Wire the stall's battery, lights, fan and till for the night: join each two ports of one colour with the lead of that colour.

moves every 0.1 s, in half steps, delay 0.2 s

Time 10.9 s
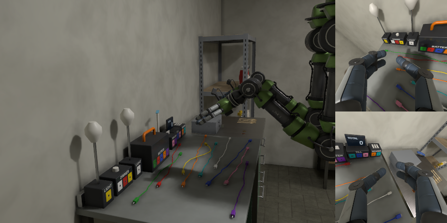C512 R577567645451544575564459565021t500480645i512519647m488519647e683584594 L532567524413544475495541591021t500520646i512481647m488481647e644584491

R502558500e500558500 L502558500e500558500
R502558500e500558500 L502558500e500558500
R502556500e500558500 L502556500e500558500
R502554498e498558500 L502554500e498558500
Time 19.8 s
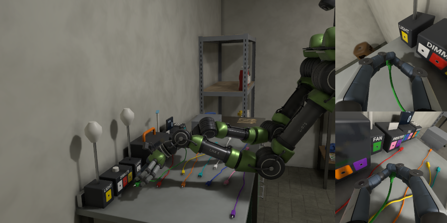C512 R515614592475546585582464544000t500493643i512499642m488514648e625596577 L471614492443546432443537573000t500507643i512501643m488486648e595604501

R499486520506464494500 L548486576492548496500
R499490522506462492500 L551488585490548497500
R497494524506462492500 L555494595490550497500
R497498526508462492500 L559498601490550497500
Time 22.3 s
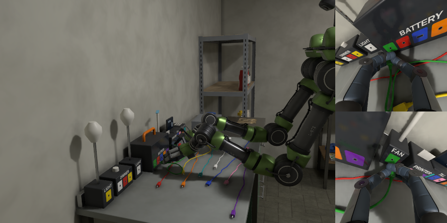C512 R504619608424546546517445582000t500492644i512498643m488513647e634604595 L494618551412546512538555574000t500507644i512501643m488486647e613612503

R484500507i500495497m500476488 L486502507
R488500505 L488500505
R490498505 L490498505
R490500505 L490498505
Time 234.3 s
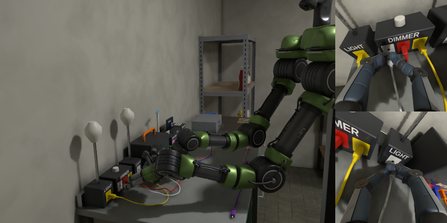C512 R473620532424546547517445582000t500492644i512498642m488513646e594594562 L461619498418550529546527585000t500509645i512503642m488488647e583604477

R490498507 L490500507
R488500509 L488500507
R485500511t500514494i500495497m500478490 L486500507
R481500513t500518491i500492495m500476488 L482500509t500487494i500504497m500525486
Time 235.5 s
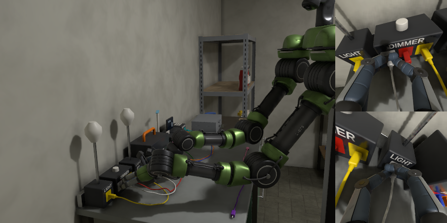C512 R469621534425546547517445582000t500495641i512495641m488515646e590590562 L456620499418550529546527585000t500508644i512506640m488488646e578600478

hold
hold
R490498509t500516491i500492495m500482493 L492498504t500483491i500507496m500519493
R500496506t500499500i500499500m500499500 L500498500t500501500i500501500m500501500
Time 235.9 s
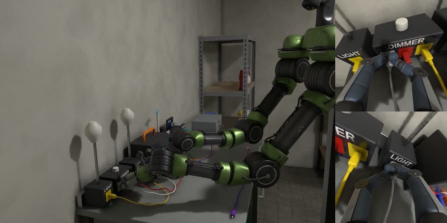C512 R468621534425546547517445582000t500496641i512495640m488515646e589590562 L456620500418550529546527585000t500506642i512506640m488487646e577600478

R502496506t500499500i500501500m500501500 L502498498t500502500i500499500m500499500
R502496508t500499500i500502500m500502500 Lt500502500i500498500m500498500
Rm500502500 L500498500t500502500i500497500m500498500
R506494508
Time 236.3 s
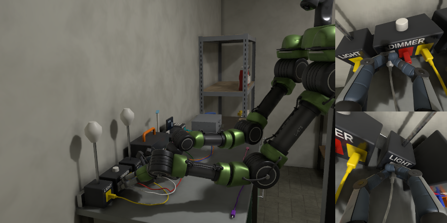C512 R468621534424546547517445582000t500492642i512496641m488516646e590591562 L456620499418550529546527584000t500508642i512505640m488485647e578600478

Rt500499500i500507502 L502498500
R504494508t500496501i500514504m500498500 L504496498m500501499
R506496506t500495502i500515505m500497500 L510492495t500502501i500498501m500502500
R510496503t500496502i500512504m500497500 L518484493m500502500
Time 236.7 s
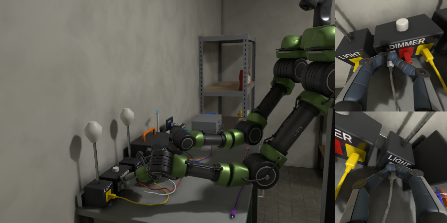C512 R468620535424546547517445582001t500490643i512499641m488518646e591592563 L456620499418549530547527584000t500510642i512504640m488483647e578601477

R512492501t500498502i500510504 L537470488t500502501i500489503m500501500
R520484497i500509503 L557454481
R538470490i500507502 L573442476i500491503
R557456481t500501499i500503501 L577438474t500502501i500492503
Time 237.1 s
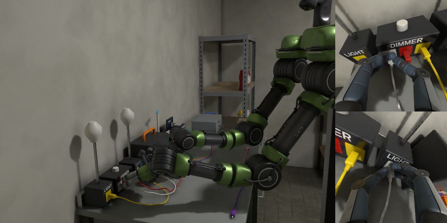C512 R469620535424546547517445582010t500485645i512510645m488515646e592592563 L459618498418549529546527585002t500512643i512499641m488485647e580602477

R573444474t500502499i500499500 L561452479t500503501i500493503
R577440472t500501500 Lt500503502i500494503
R559452479t500499500i500499500 Li500496502
Li500497501
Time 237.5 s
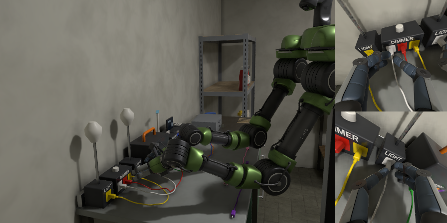C512 R478613532424546546517445582011t500486645i512514646m488515646e596596562 L469609494418549529546527585009t500514644i512489645m488485647e587606476

Rt500498501i500501501 L502498502
hold
R504498502
hold
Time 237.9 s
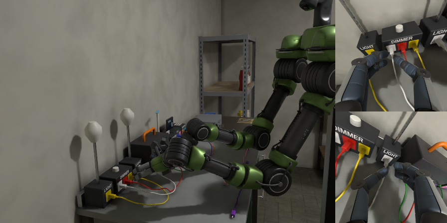C512 R483609529424546546517445582013t500485645i512514646m488515646e599598562 L470609493418549529546527585013t500515646i512486646m488485647e588606476

B499500500
B491503495
B477507487
B461513478
B452516473
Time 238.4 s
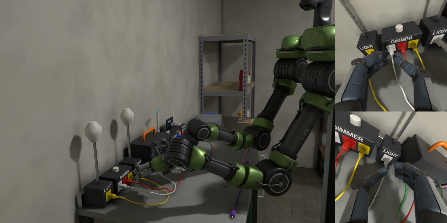C512 R484609530425546547517445582014t500484646i512514647m488515646e601598561 L470609494418550529547527584013t500515646i512486646m488485647e589606475

B449517471
B456514475
B468510482
B486504491
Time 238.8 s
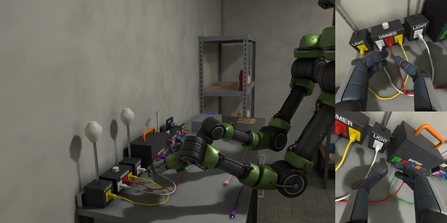C512 R502608533428545552523445580014t500484646i512514647m488515646e620598557 L486608498420549535552527581013t500515646i512486646m488485647e602607472

hold
hold
hold
hold
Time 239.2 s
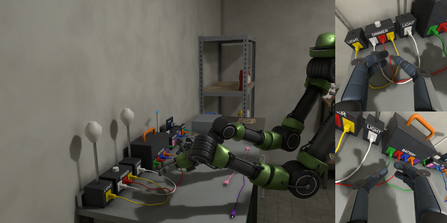C512 R510608535430545555526445579014t500484646i512514647m488515646e628598555 L493608501422549538555527579013t500515646i512486646m488485647e607606471

hold
hold
hold
hold
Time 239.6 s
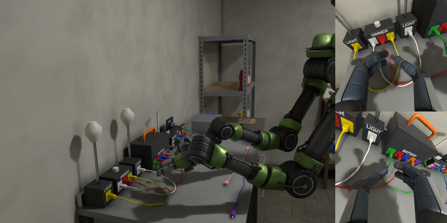C512 R509609535430546555526445579014t500484646i512514647m488515646e628598555 L492608501422549538555527579013t500515646i512486646m488485647e607606471

hold
hold
hold
hold
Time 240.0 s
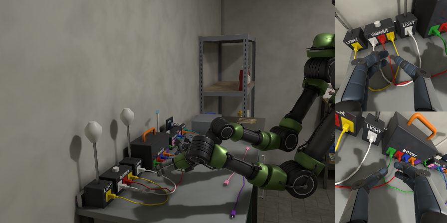C512 R509609536430546555526445579014t500484646i512514647m488515646e628598555 L492609501422549538555527579013t500515646i512486646m488485647e607606471

hold
R513496511492510500500t500493500i500507500m500507501 L510496503502490494500t500507500i500493501m500493500
R527494521484520501500t500492500i500508500m500508501 L518494507505480488500
R544492534476530501500 L533492510509470480500i500494500
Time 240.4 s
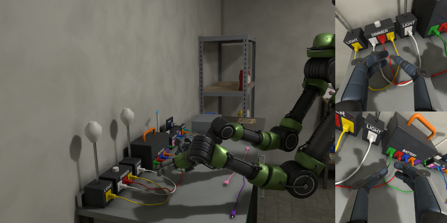C512 R509609535430546555526445579014t500484646i512514647m488515646e628598555 L492609501422549538555527579013t500515646i512486646m488485647e607606471

R556492545472536499500 L541490512511464477500
R569492554470540500500 L549492513511462473500
R577492562470542500500 L555492513511460473500
R586494568470542500500 L559494515511458473500
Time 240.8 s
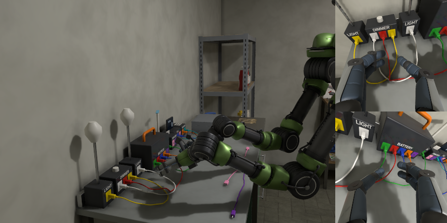C512 R514608539437551558536453581028t500476646i512522647m488522647e630600556 L495608502422555530547519586026t500522646i512479647m488479647e610608472

R592496573470542500500 L563494515511458473500
R598496579468542500500 L567496517513458473500
R605498585468544500500 L571496516513458473500
R609498586468544500500 L575500518513458473500
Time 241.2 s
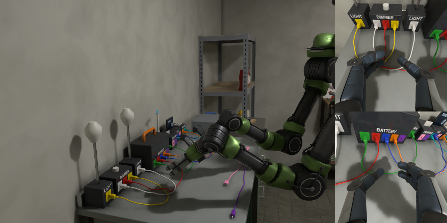C512 R526608549450562561553466578029t500476646i512522647m488522647e635604560 L504608504425565516528509595027t500522646i512479646m488478647e616611475

R611500590470544500500 L577500518511460473500
R613502592470542500500 L577502518511460473500
R615504594470542500500 L577502518511460471500
R617504594470542500500 L579504518511458471500
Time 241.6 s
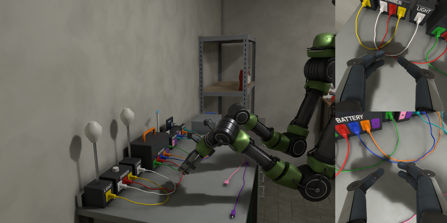C512 R543608563464572559570479568029t500476646i512522647m488522647e644610567 L515608506433574505507500600027t500522646i512479646m488478647e623613477

R617504594470542500500 L579504518511458471500
R615506594470542500500 L579506516513458473500
R615508592470542500500 L577506516513458473500
R613510590468542500500 L575510516513458473500
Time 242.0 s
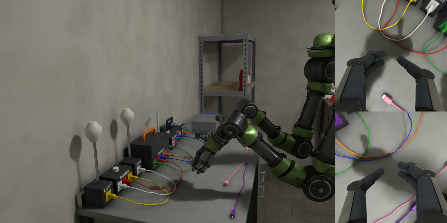C512 R560609577477582553584489554029t500476646i512522647m488522647e654614574 L527609508445583496485494599027t500522646i512479646m488478647e628615479

R611510586468542500500 L573512516511458473500
R605512585470542500500 L569512514511458471500
R600512581470542498500 L565514513511460471500
R594514575470542498500 L561514511511460471500
